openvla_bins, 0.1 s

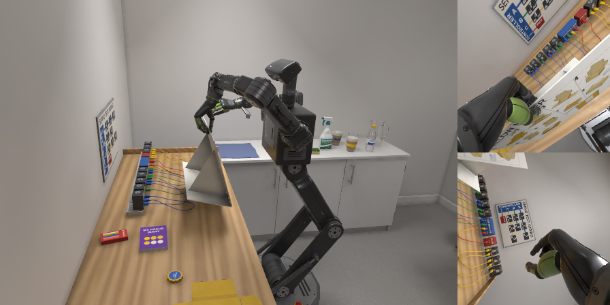R -90 -238 1973, -85 45 29, -44 -26 -86, 7, tips 15 31 125, 15 62 126, 7 44 74, -10 40 66, -21 39 59. L -93 -96 1442, 24 92 30, 97 -24 -3, 0, tips 16 -36 124, 22 -49 125, 3 -48 124, -12 -47 121, -28 -49 109. Base. Camera 781, 3 -94 -35

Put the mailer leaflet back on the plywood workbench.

128 128 128 128 128 128 19 128 128 128 128 128 128 128 128 128 128 128 128 128 128 128 128 128 128 128 128 128 0 128 128 128 128 128 128 128 128 128 128 128 128 128 128 128 128 107 128
